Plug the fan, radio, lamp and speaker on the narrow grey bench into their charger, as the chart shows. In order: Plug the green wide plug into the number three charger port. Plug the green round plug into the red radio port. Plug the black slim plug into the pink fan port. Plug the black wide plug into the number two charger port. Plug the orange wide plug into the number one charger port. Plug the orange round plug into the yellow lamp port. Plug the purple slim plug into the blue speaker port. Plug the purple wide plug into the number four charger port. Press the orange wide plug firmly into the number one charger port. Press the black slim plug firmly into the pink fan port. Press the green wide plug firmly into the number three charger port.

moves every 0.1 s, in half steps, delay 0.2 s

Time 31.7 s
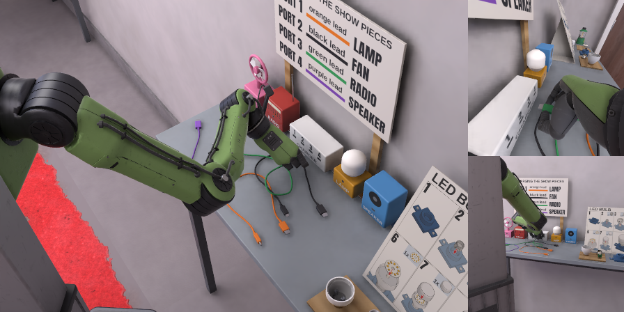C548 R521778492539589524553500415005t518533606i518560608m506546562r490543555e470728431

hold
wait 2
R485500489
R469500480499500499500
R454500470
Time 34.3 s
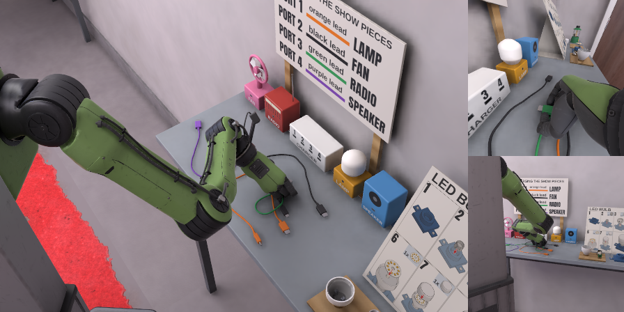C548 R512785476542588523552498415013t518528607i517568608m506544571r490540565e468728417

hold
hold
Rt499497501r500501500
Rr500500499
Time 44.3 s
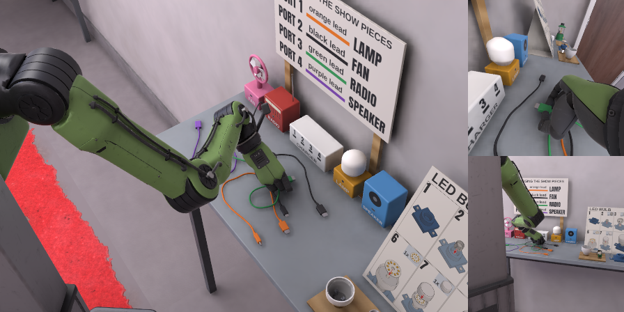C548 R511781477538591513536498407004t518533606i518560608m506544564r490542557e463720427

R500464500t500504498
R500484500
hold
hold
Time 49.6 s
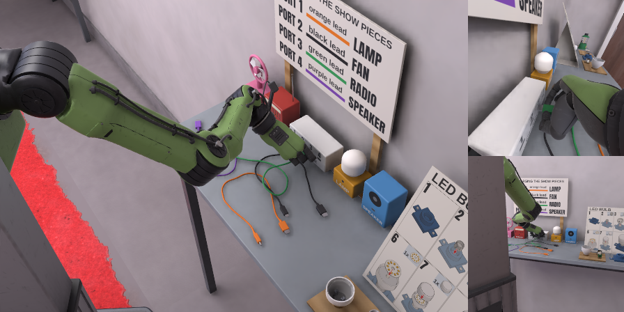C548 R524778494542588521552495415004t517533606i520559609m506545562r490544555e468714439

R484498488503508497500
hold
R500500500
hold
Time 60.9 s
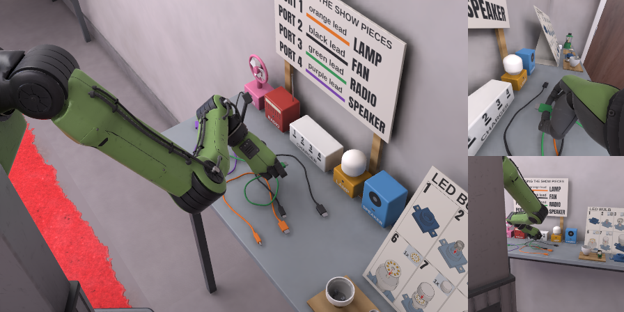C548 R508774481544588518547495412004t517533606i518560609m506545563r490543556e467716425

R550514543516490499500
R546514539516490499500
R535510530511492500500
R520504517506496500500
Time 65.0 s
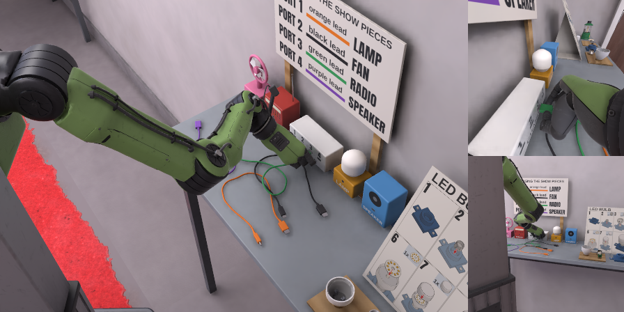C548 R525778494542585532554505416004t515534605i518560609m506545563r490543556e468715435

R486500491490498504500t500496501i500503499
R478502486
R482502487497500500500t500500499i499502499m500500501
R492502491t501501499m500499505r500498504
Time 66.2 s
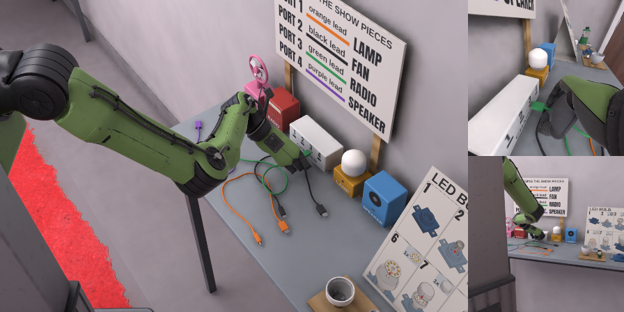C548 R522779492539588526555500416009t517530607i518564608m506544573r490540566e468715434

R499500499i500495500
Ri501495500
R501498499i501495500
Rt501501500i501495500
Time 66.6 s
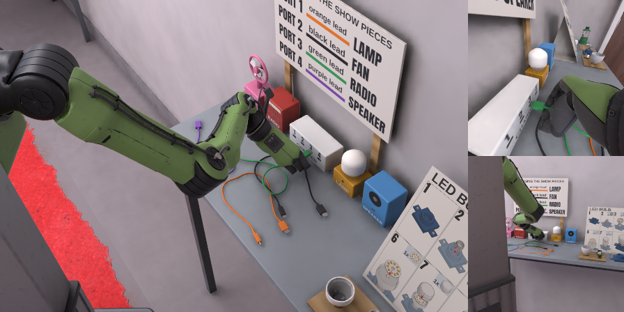C548 R521779492539588526555500416002t517535607i518559608m507544574r490540566e468715433

R503500503t501498499i500499499
R503500506t501504497i501495497m500500499r500500499
R503498506t501509495i501491495m500500497r500500497
R504498507t501513494i502488494
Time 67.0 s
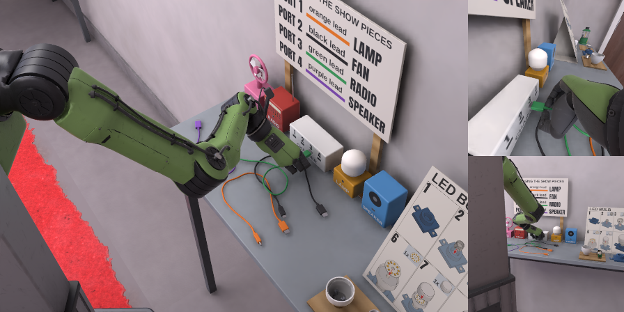C548 R522779492539588526555500416001t518534606i519556607m507544574r490540566e468715434

R507498510499500501500t501512494m500500497r500500497
R508498514m500500497r500500497
R512496519m500500497
R515498521501498501500t501508496m500500497r500500497
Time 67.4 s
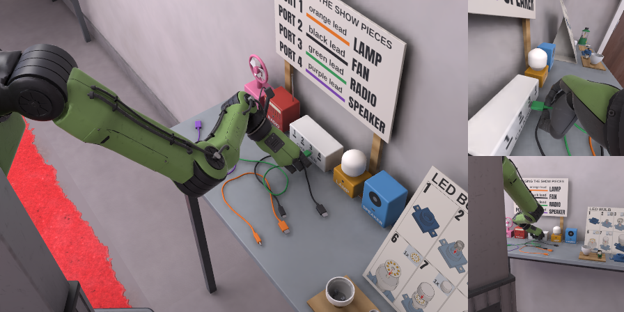C548 R522778491539589525554500416000t518539604i521553606m507544570r490540562e467716435

R517500523m500500497r500501497
Rm500500497
Rm500500497r500501497
Rm500500497r500501498
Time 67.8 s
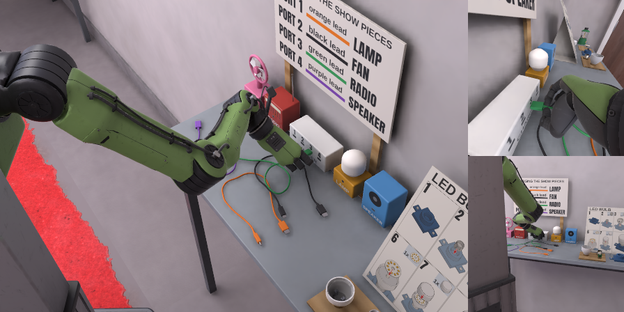C548 R522779492539589525554500416000t518539604i521553606m507544566r490541559e467716436

Ri500491496r500501498
Rm500501498r500501499
Rt501508496r500501499
hold
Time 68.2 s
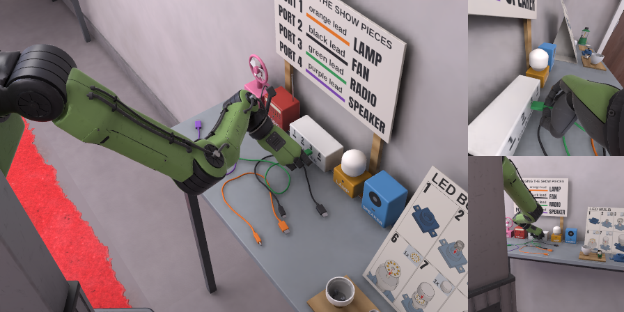C548 R522778492539589525554500416000t518539604i519553606m507544563r490542556e467715436

R508500509500498500500t501505497i501494497m500500502r500500501
R501500501500500500500t501498501i500503500m500499505r500499505
R497502497t500492503i499510502m500498509r500497509
R494500497500500500500t500491502i498512502m500499505r500498508
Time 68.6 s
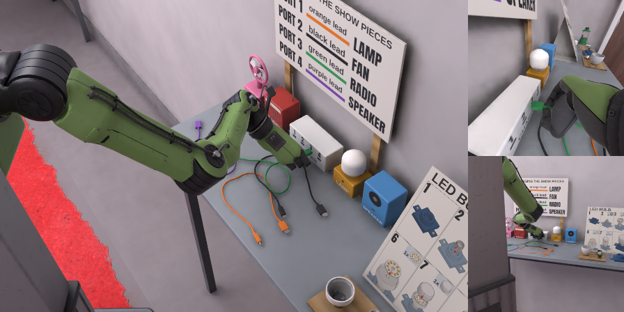C548 R522778492540588525554500416000t518538605i519553606m507545564r490542557e468715435

R486480491499500496500t500490501i499510501r500499505
R478458486496500493500t500496500i499504500m500500504r500500502
R500460486496484490500
R536480491499464490500i500499500
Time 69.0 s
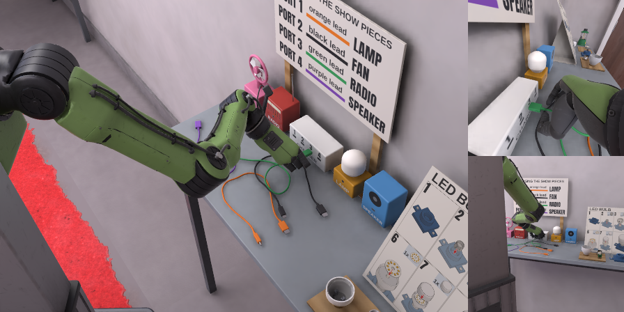C548 R520774490542587524554497416011t518528607i518566608m507543570r490540565e469714432

R555492497497448491500
R555494505496442493500
R547494511492438494500
R535494513490436496500
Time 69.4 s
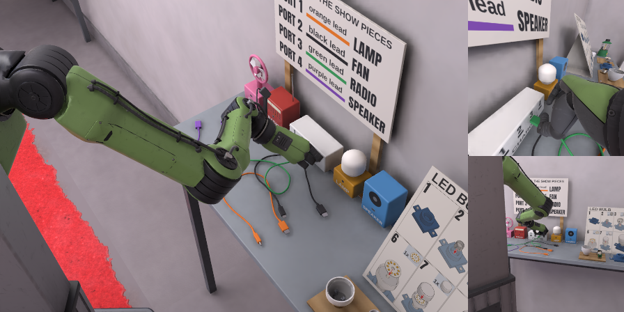C548 R529771490538585536579491439010t518529607i518565608m507543574r490540566e477705422

R520496514490436498500
R510496513489436500500
R497498511487436501500
R486500511487438504500
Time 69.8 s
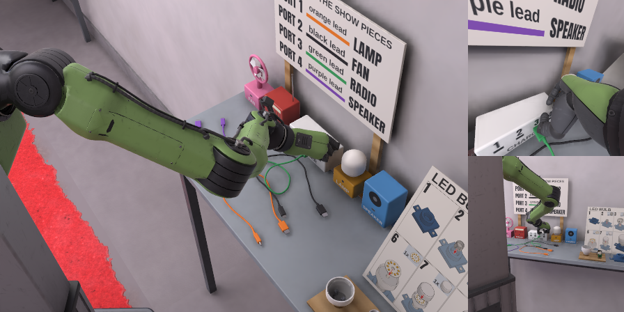C548 R534770493520588543598486483010t518529607i518564608m507543574r490540566e484692416

R473502507486438505500
R465504501484438507500
R456506495484438510500
R448508489484438512500
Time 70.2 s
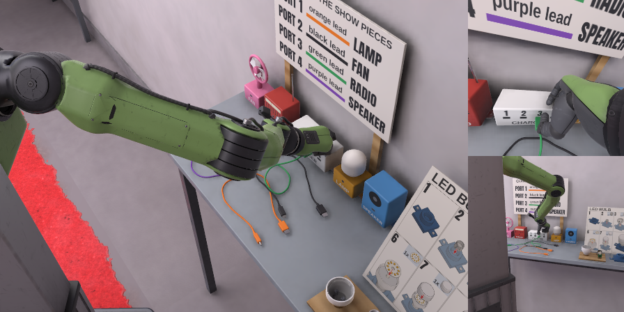C548 R528770494498593537595490530010t518529607i518564607m507543574r490540566e489680416

R442508484483440514500
R440506478483440514500
R434506472481440518500
R433500465481442521500
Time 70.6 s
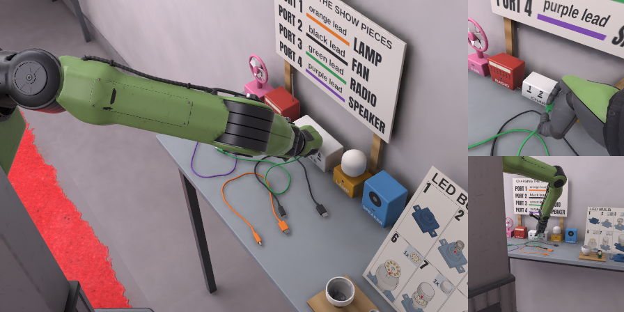C548 R516772490476595519572504569010t518529607i518565608m507543574r490540566e493670420

R440498464486452520500
R451498467490466518500
R469498480494482511500
hold
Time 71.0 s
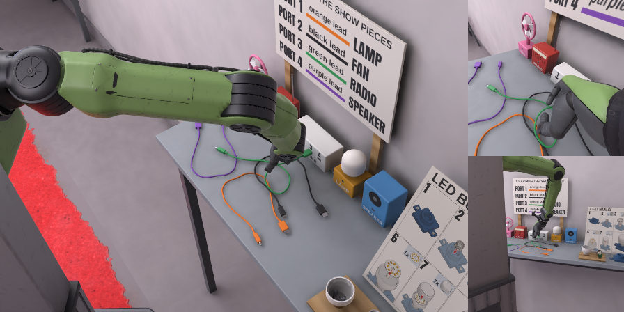C548 R502772482460592498542520588010t518529607i518565608m507543574r490540566e495663426

R499498499499498501500
hold
hold
hold
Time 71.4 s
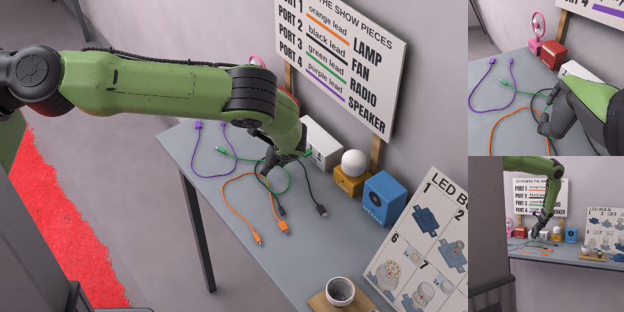C548 R501772481458591496539522590010t518529607i518565608m507543574r490540566e495662426

R500492500e499494499
R500476500e500478497
R499460501e500462500
R497452500e500456500
R499454499e500456497
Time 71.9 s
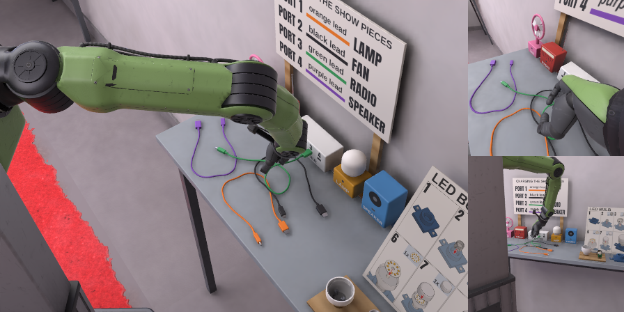C548 R501767482458591496539522590010t518529607i518565608m507543574r490540566e495658427

R499466499e500468497
hold
hold
hold
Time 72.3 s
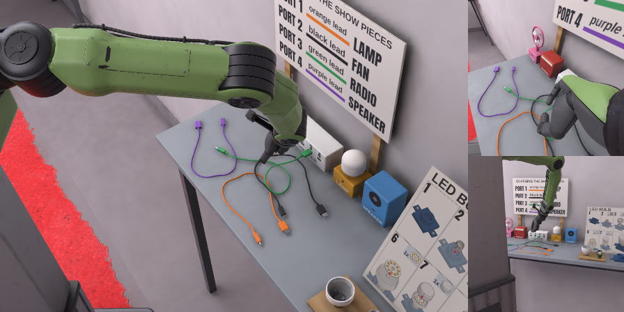C548 R501760481458591496539522590010t518529607i518565608m507543574r490540566e495651426

hold
hold
B500500501
B497500510
B492500527
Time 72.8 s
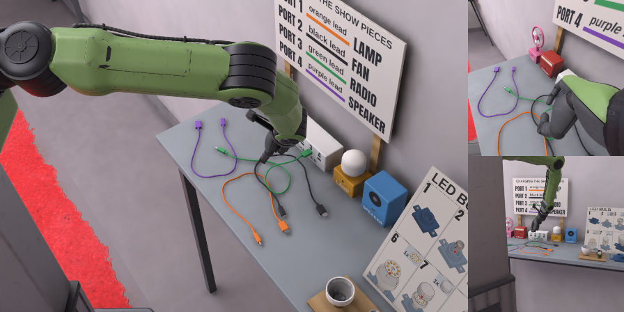C548 R501760481458591496539522590010t518529607i518565608m507543574r490540566e495651427

R499498501 B486499545
B482499557
B480499562
R497498500 B481499561
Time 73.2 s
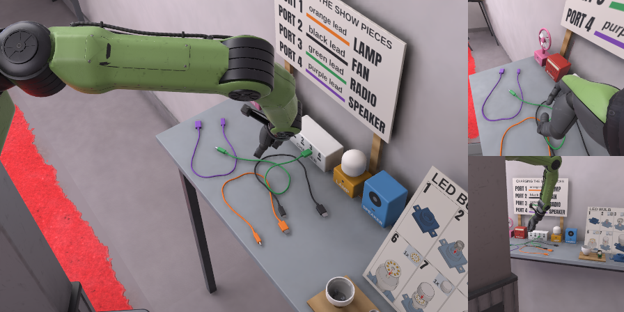C548 R494760490459591492530522593010t518529607i518565608m507543574r490540566e493651436

B484499553
B489499538
R503502501 B494500519
hold
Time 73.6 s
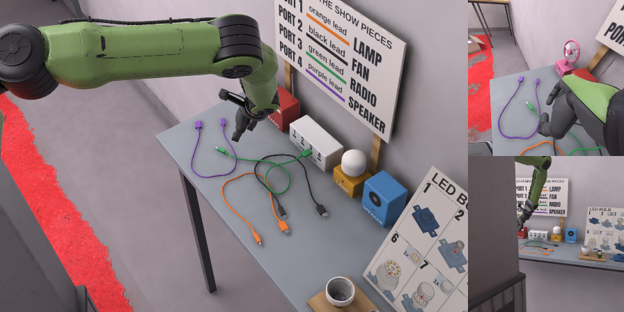C548 R480760502461591485514522596010t518529607i518565608m507543574r490540566e488651449

R504500498
hold
hold
R497500499
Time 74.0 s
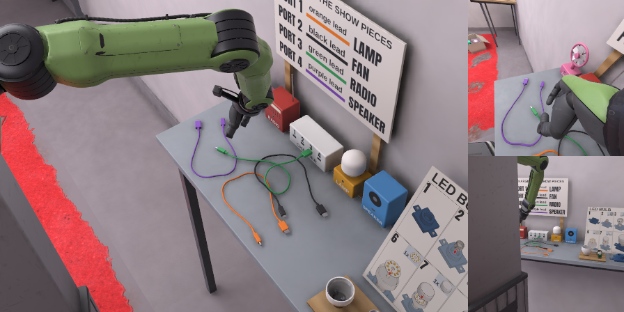C548 R479760504461591484512522597010t518529607i518565608m507543574r490540566e488651449

hold
hold
R499510498508516502500
R498526496514532506500
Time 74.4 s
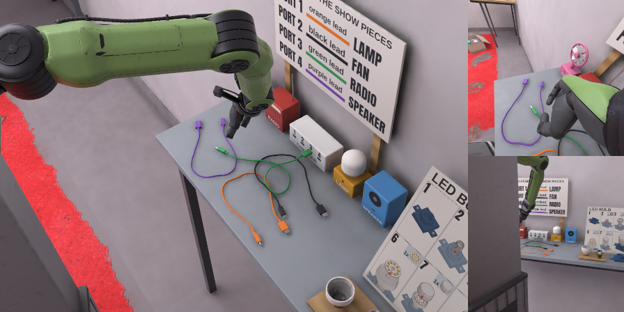C548 R478760503461591484512522597010t518529607i518565608m507543574r490540566e488651449

R495542491519548510500
R494556492519556510500
R490556494514550506500
R490546498508538502500
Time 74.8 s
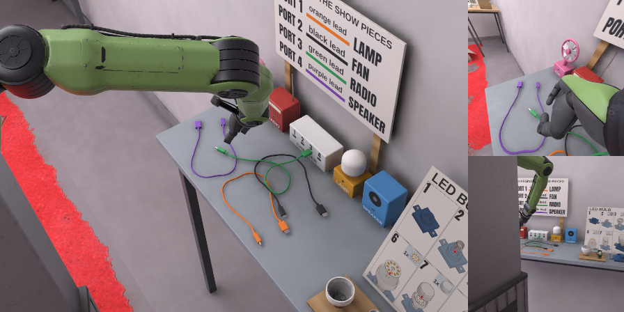C548 R478767503455589505537514592010t518529607i518565608m507543574r490540566e487667432

R494526501504522503500
R498510501
hold
hold
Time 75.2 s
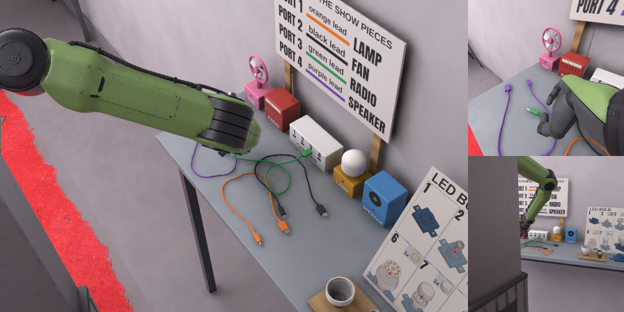C548 R476775503455587520557510582010t518529607i518565608m507543574r490540566e483677425

hold
hold
R486508512505500497500
R472518524511502494500
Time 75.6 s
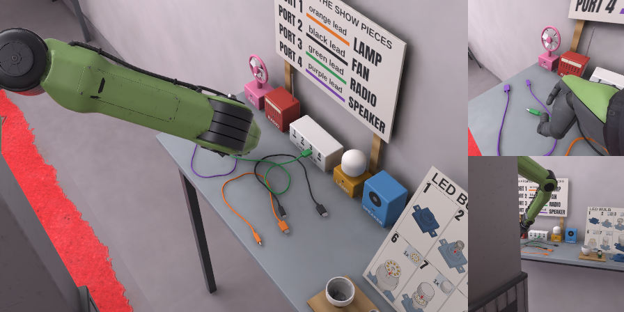C548 R476775503455587520557510582010t518529607i518565608m507543574r490540566e483677425

R469530523510506493500
R475536518507508492500
R486534512
R494526506503502496500
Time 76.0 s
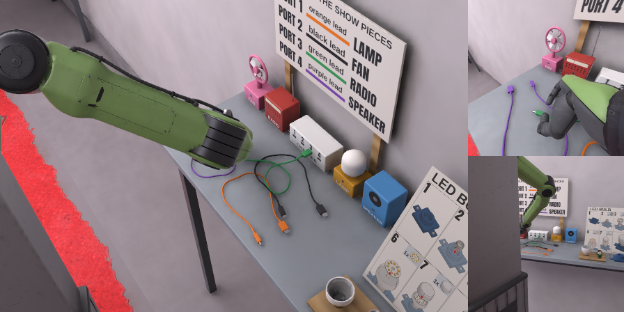C548 R471780507459587526559504580010t518529607i518565608m507543574r490540566e476689422

R498518501
R500512500502500499500
R500506500
hold
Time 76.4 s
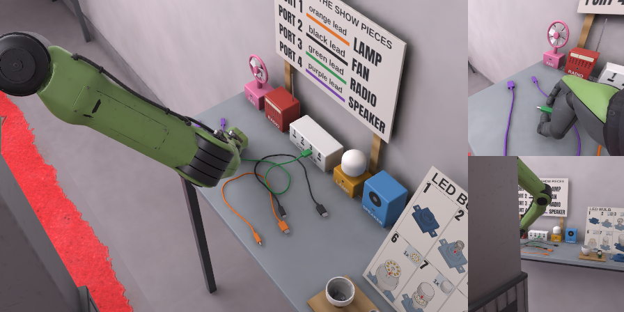C548 R470785509462588528561501579010t518529607i518565608m507543574r490540566e472694421

hold
Rt499504500i500495500
hold
hold
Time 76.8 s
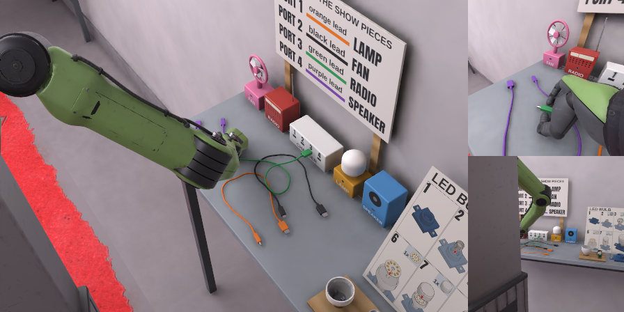C548 R470785509462588529561500580009t518529606i518564608m507543574r490540566e471694422

R499504498t500503500i501495500
Ri501495500
Rt500499500
Rt499496500i500495500
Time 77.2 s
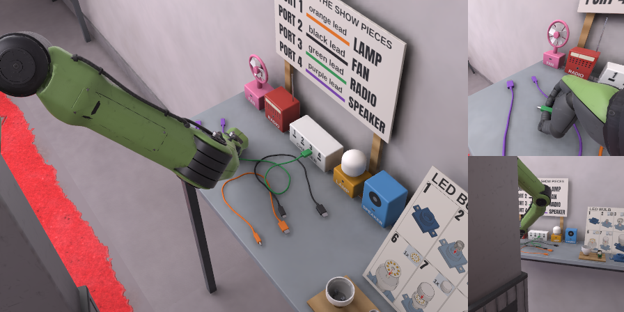C548 R470785509462588529561500580003t518534606i519559608m507543574r490540566e471694422

Ri500495500
Ri500495500
Ri501495500
Ri501495499
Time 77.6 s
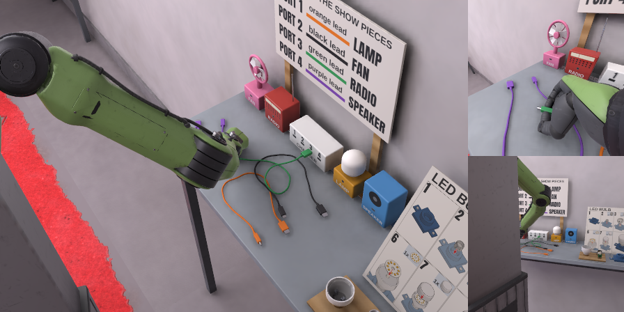C548 R470785509462588529561500580004t517531606i519555608m507543574r490540566e471694422

Ri501495499
Rt500502500i500498499
Rt501506499i501495497m500500498r500500498
Rt501510497i501492495m500500497r500500497
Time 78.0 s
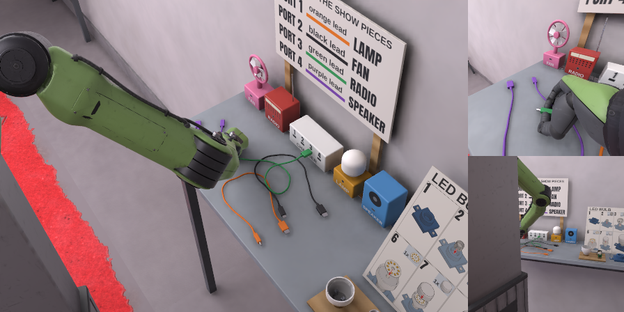C548 R470785509462588529561500580002t517530606i519552608m507543574r490540566e471694422

Rt501510496i502490494m500500497
Rm500500497r500500497
Rt501509495m500500497r500500497
R501504497i502488493m500500497
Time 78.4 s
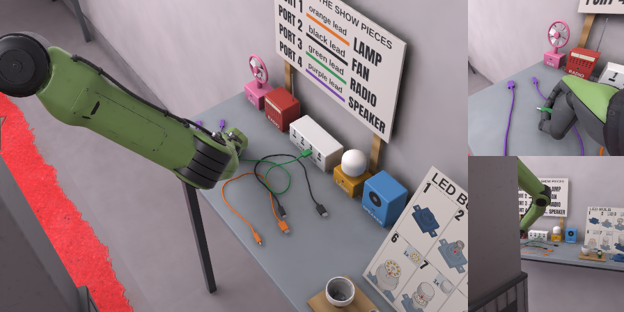C548 R470785509462588529560500580000t518533607i519554609m507543571r490540562e471694422

Rm500500497r500501497
R501500497
R499492498498500501500t500509495i501488493m500500497r500501497
R500480500498500501500t500508496i501489494m500500497
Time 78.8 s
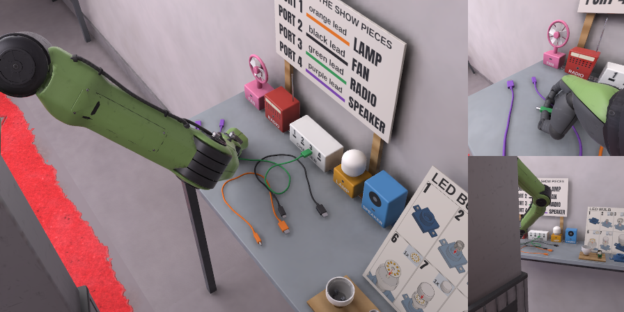C548 R470785509462588529561500579000t519534607i521553609m507544567r490541559e472694422

R500468500496500502500t500505497i500492495m500500497r500501498
R499458498495498503500i502493496m500501498
R499450498492498502500t500504497r500501499
R498458501494498501500r500501500
